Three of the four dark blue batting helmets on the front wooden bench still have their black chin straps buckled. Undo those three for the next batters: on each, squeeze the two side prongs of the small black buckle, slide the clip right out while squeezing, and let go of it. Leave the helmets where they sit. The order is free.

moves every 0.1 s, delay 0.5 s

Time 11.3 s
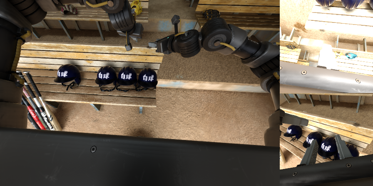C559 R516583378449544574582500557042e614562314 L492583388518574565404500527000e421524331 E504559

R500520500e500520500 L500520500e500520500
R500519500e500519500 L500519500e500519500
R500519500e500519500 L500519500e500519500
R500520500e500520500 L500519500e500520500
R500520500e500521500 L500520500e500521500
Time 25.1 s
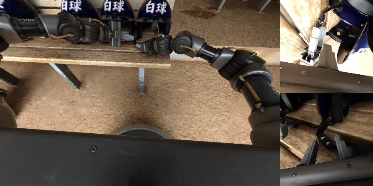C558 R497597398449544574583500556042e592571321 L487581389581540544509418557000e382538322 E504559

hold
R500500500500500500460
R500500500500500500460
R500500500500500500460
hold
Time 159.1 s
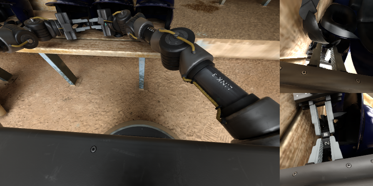C558 R430568401409519536492405529018e526550319 L426567400581513556495405530022e357545296 E504559

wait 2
R507500507 L495499501
R506498506 L498498502
R505496505 L501496503
R503495503 L503495502
L502496502
L501498501
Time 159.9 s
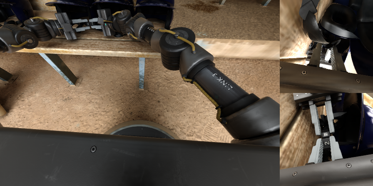C558 R430568401409519536492405529018e526550319 L426567400581513556495405530022e357545296 E504559

hold
hold
R500499500500500501510
R500499500500500501509
hold
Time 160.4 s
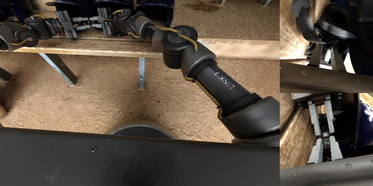C558 R431567402410518539493404529018e528549320 L427566401581514557495405530022e357544297 E504559

hold
hold
hold
hold
R499500500500502499500
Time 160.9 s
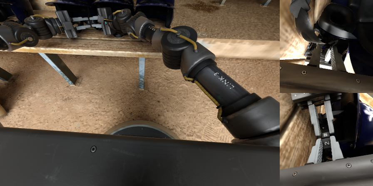C558 R430566402409518539494404529026e527550319 L427566401581514558495405530022e357544297 E504559

R499500499500505498500
R499499499500505498500 L501499499
hold
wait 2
R500501500
hold
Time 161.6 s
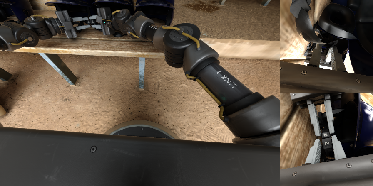C559 R430571407411519542493405529027e531552326 L427571405580514558494405530022e358549300 E504559

hold
hold
hold
R500500501
hold
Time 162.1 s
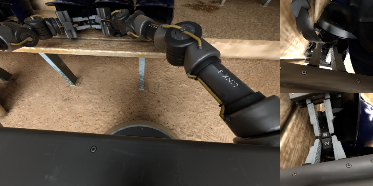C558 R430567402412519543493405529027e530547320 L427566401581514558495405530022e357544297 E504559

hold
hold
hold
R501499500
R501498500
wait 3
R500500500500500500473
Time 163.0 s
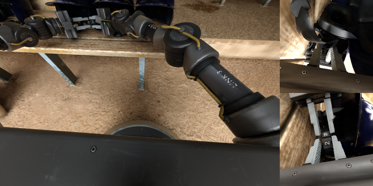C558 R430567403412519543493405529027e529548320 L427566401581514558495405530022e357544297 E504559

hold
hold
hold
hold
hold
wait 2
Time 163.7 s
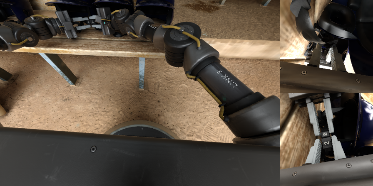C558 R430567403412520543493405529022e529548320 L427566401581514558495405530022e357544297 E504559

R500499500501500500510
R500499500501500500504
R500499499
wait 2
R500500500
hold
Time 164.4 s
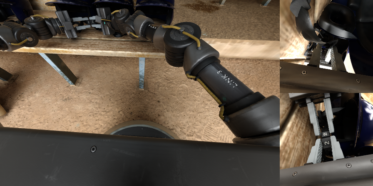C558 R430566403412519544493404529029e529548320 L427566401581514558495405530022e357544297 E504559

hold
hold
R501500499
hold
hold
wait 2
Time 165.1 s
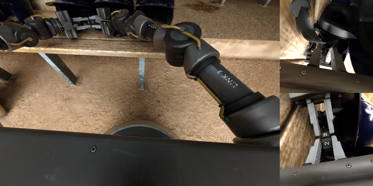C558 R430567403412519544493404528026e529548320 L427566401581514558495405530022e357544297 E504559

R500499500
hold
hold
hold
R500500500
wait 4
R500500500500500500474
hold
hold
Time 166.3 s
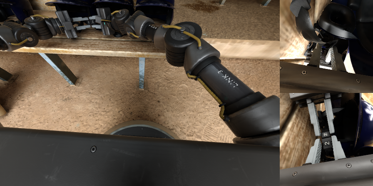C558 R430567402412519544493404528026e530547320 L427566401581514558495405530022e357544297 E504559

hold
hold
hold
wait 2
R501500501 L498499499
R502500501499498501500 L496499498
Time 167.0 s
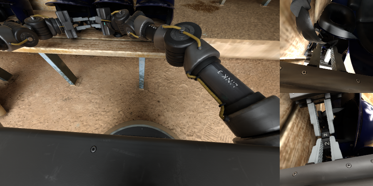C558 R430567402412519544493404528018e529548320 L427566401581514558495405530022e357544297 E504559

R503500502499495502500 L495499498
R505500502499493502500 L494499498
R506500502500495501500
R506500503500498501500
hold
R505501504
hold
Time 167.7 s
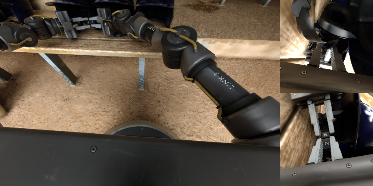C558 R430567402409517536493404529018e525551319 L427566400581514557495405530022e357544297 E504559

hold
L494500501500502499500
L493500502500506498500
L493500503501508497500
L493500503501507497500
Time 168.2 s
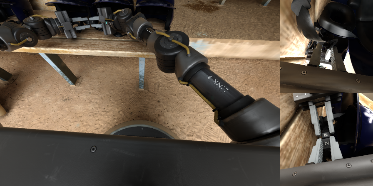C558 R430566402408517534493405529018e522552317 L427566400581513557495405530022e357544297 E504559

R506501503
hold
L495500501500499500500
hold
hold
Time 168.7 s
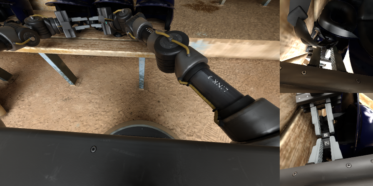C558 R430566402408518535493405529018e522552317 L426566400587510548495405530022e359546299 E504559

L495500501500498500500
hold
hold
L497500502
L499500503
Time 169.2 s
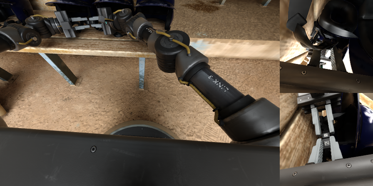C558 R430566402408517534493405529018e522552317 L426566401589509545495405530022e361548301 E504559

L501500503
L502500502
hold
R503501501
hold
hold
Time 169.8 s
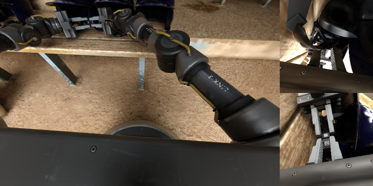C559 R430571406408518534492405529018e524556323 L426571405588509546494405530022e362552305 E504559

R503501501501500501510
R503501501501500501508
hold
hold
hold
L501500500
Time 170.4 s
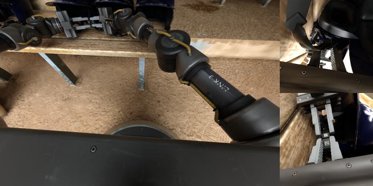C559 R431571407408518534492405529018e524556323 L427571405588509547494405530022e362552305 E504559

R501501502500501501500
R500501502500505500500
R500501501501506500500
hold
hold
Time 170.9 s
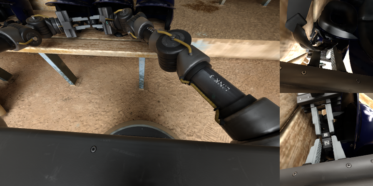C558 R431566402408518535492404529026e524551318 L427566401588510547494405530022e361548301 E504559

R500499500500500500500 L501499500
hold
hold
R500500499
L500499499
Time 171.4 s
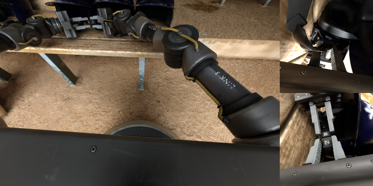C558 R431567403410518541494404529026e528549320 L427566401588510547494405530022e361548301 E504559

R499500500
R498499500
R498500500
hold
hold
hold
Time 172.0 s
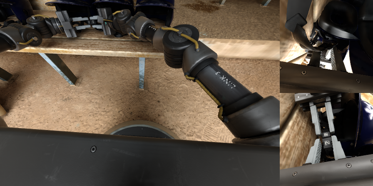C558 R431567403411518541494404529026e529549320 L427566401588510547494405530022e361548301 E504559

R500499500
hold
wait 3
R500499499500500500474
hold
R500500500
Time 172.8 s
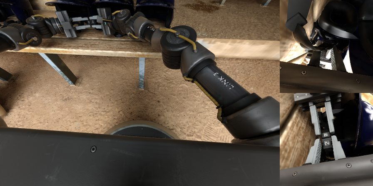C558 R430567403411518541494404529026e527549319 L427566401588510547494405530022e361548301 E504559

hold
hold
hold
hold
hold
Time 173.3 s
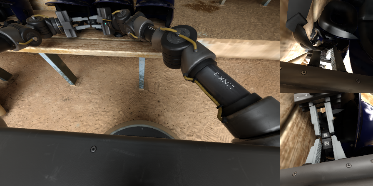C558 R430567403411518541493404529021e527549319 L427566401588510547494405530022e361548301 E504559

R502500501 L498499499
R503500501 L495499498
R504500502 L492499497
R505500503 L490499497
R507500505 L490499498
hold
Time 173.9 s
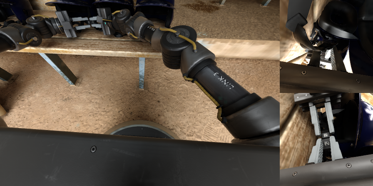C558 R430567403410518541494404529018e527549319 L427566401588510547495405530022e361548301 E504559

hold
R508500506500503499504
hold
hold
hold
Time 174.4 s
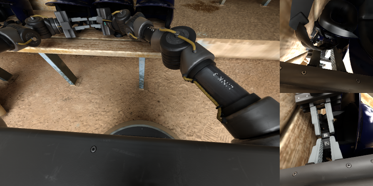C558 R429567402410518539493404529018e526550319 L426566400589509545495405530022e360548301 E504559

hold
hold
hold
R507501506500502500505
hold
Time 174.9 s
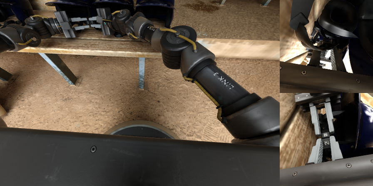C558 R429567402410518539493404529018e527549319 L426566400589509545495405530022e360548301 E504559

hold
L493498499
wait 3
R506500505500502499490 L496499500
L499499501
R504500503 L502499502
L503500502
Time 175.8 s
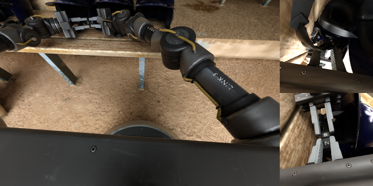C558 R430567402410517539494404529018e527550319 L426566400588510546495405530022e360548301 E504559

R501500501
hold
hold
hold
R500500499500500500510
R500500499500500500508
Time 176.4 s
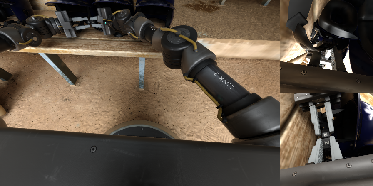C558 R431567403410518540494405529018e527549320 L427566401588510546494405530022e361548301 E504559

R500499500 L501499500
hold
hold
hold
L500499500500502499500
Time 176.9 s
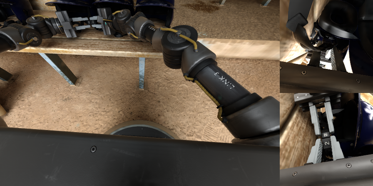C558 R430567403410518541494405529028e528549320 L427566401588510547494405530022e361548301 E504559

R499498500500499500500 L500498501500505498500
L500498501500505498500
L500498500501503499500
hold
hold
hold
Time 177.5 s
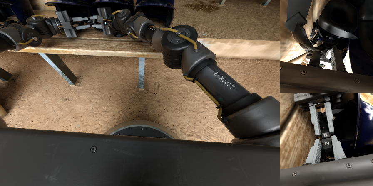C558 R430567403410518540494405529026e527549319 L427566401589509545494405530022e362548302 E504559

R499499500
R499500501
hold
hold
hold
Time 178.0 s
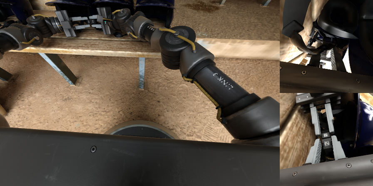C558 R430566403410518540493405529026e526550319 L427566401591508542495405530022e363549303 E504559

hold
hold
R500499500501499500474
hold
R500499499500500500500
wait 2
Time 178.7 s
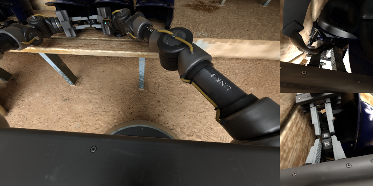C558 R430567403410518540493405529026e524550318 L427566401591508542495405530022e363549303 E504559

hold
R501500501 L498499500
R502500501 L496499499
R503500502 L494499498
L494498498
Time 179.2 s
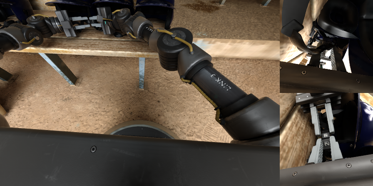C558 R430566403410518539493404529018e524550318 L427566401591508541495405530022e363549303 E504559

R505500504500501500500
L494499499
hold
hold
L493499499
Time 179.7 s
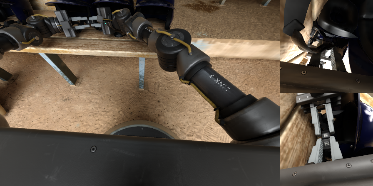C558 R429566403409518538493404529018e523551318 L426566401591508541495405530022e362549303 E504559

R507501506 L491498498
hold
L492498499500499500500
hold
hold
R508501507500503499504
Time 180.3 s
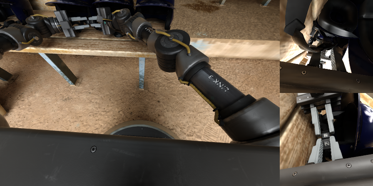C558 R429566402409518538493404529018e523551317 L426566401591508541495405530022e362549303 E504559

hold
hold
hold
R508501507 L493499499
hold
hold
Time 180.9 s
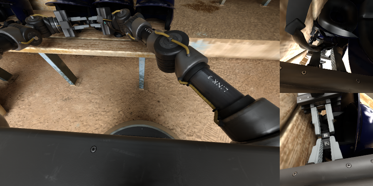C558 R429566402409517538494404528018e522551317 L426566401591508540495405530022e362549303 E504559

R508501507500502499506
hold
hold
R507501506
hold
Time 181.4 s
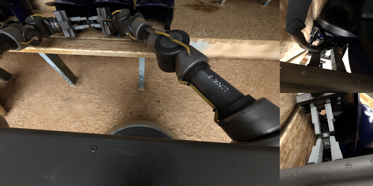C558 R429566403409517538494404529018e522551317 L425566401591508541495405530022e362549303 E504559

hold
hold
R506500505500502500490 L497499500
R505500505 L500499501
R504500504 L502499502
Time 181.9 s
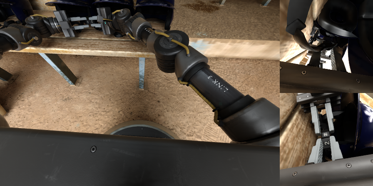C558 R429566403409518538493404528019e522552317 L425566401591508541495405530022e362549303 E504559

R503500502 L503499502
L503499501
hold
R499500499
hold
hold
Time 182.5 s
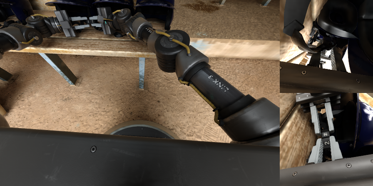C558 R430566404409517539494404529018e523551317 L426566401591508541495405530022e362549303 E504559

R500500499500500500510
R500500499500500500508
hold
hold
hold
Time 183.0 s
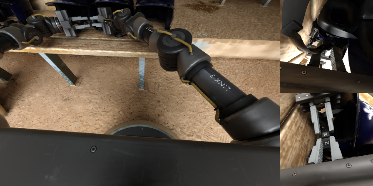C558 R430566404410518539494404529018e524551318 L427566401591508541495405530022e363549303 E504559

hold
R500499500 L500500499500502499500
R498498498 L499499498500506498500
R497498496 L499498497501507498500
L500498498501504498500
hold
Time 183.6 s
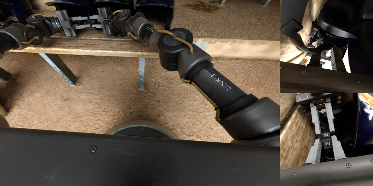C558 R430566403410518539494404529026e525551318 L427566401591508541495405530022e363549303 E504559

hold
L501499500500501500500
hold
hold
hold
